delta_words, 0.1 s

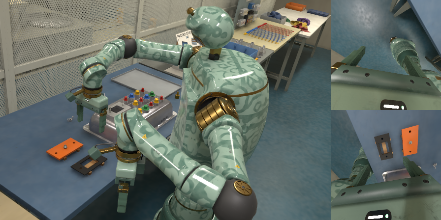R -176 651 1006, 1 100 0, -85 1 53, 92. L -19 628 659, 0 100 0, -1 0 100, 110. Base. Camera 839, 7 48 87, 99 -15 0

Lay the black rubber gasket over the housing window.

R down 1 L left 1
